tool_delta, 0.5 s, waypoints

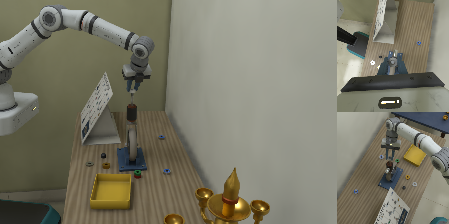R -129 427 1379, -22 87 44, 90 0 44, 24. Camera 767, 2 36 93, 100 -6 0

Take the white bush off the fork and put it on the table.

R483476478500500500476
